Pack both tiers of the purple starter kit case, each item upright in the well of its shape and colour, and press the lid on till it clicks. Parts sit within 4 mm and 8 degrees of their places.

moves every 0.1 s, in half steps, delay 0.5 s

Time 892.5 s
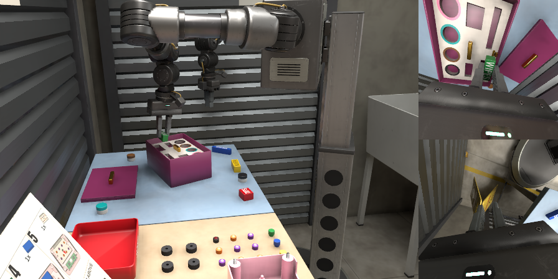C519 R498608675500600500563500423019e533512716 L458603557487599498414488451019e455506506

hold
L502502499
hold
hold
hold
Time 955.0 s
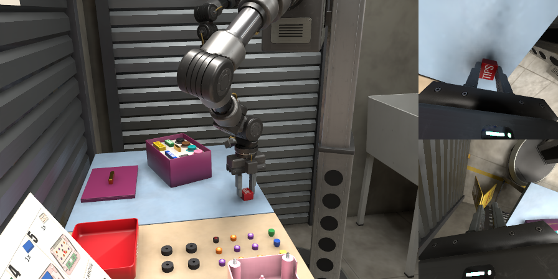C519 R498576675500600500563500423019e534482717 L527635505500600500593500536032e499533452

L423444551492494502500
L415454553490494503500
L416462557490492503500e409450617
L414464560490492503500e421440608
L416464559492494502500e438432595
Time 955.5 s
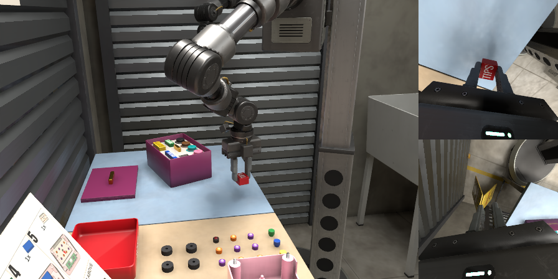C519 R498576675500600500563500423019e534482717 L522622510499600500593501538033e490529457

L417468561492494502500e449432582
L415476562495492503500e465444571
L419490561495492503500e476464560
L434514548497494503500
L453534535497496503500
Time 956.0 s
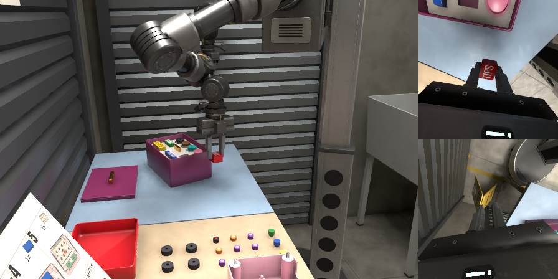C519 R498576675500600500563500423019e534482717 L502610524498600494590505543032e467519484

L474538517
L489528507
L498516501
hold
hold
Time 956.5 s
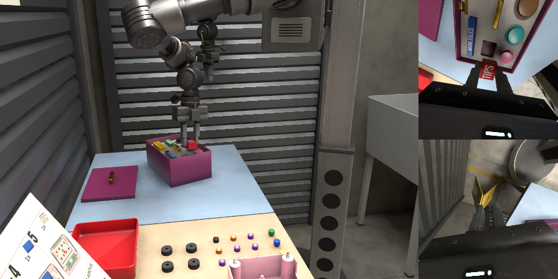C519 R498576675500600500563500423019e534482717 L481606539496599488587509548032e459508501

hold
hold
L499504502498500499500
L499508504498502499500
L499512504
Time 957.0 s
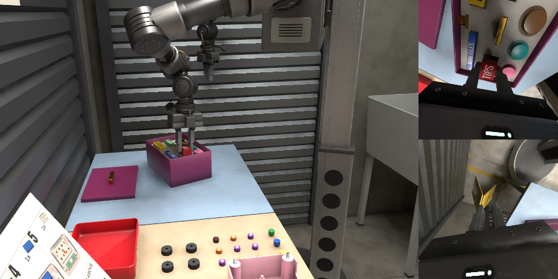C519 R498576675500600500563500423019e534482717 L478612541495599487587510549032e459512504

L500512500
L500508500
L500504500
L502502506
L502502508
L502504506505500497500
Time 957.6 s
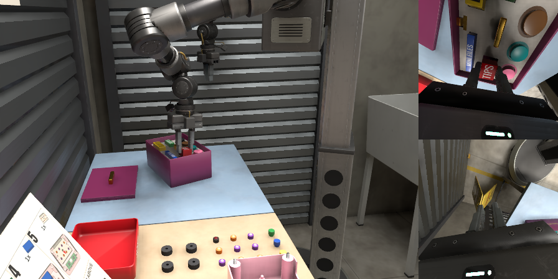C519 R498576675500600500563500423019e534482717 L478614542496599486587510548032e459512505

L501506502511500495500
L501508498517500493500
L501508496519500495500
L501506496514500496500
L499502498506500498500
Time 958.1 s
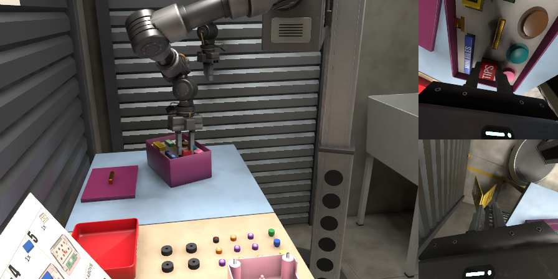C519 R498576675500600500563500423019e534482717 L478615543496599486587510548032e460514506

hold
hold
hold
hold
hold
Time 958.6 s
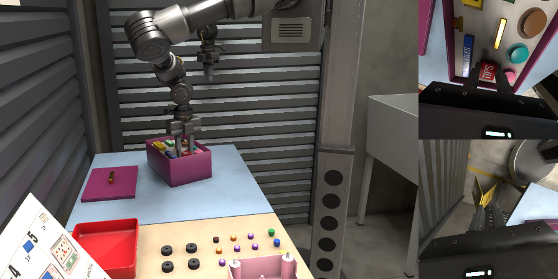C519 R498576675500600500563500423019e534482717 L478617542500600498587501549032e462514494

L500498500500500500510
L500498500500500500505
hold
L500500500
hold
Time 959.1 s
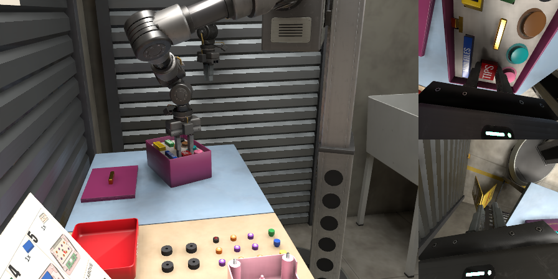C519 R498576675500600500563500423019e534482717 L478617542501600498587500549032e462514494

hold
L498486501
L491470498500502500500
L463456493500506500500
L433454489500510500500
L405466486500514500500
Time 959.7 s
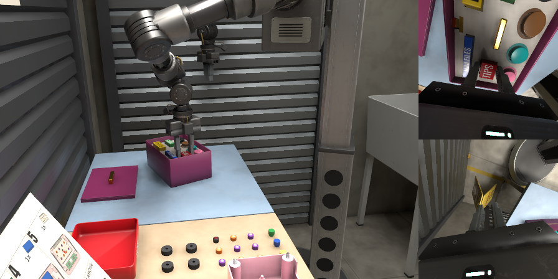C519 R498576675500600500563500423019e534482717 L478617542501600499587500549037e462514494

L392486481500518500496
L387500480502518499500e495476497
L383508481502518499500
L386510483501518502496
L388512482501520502500
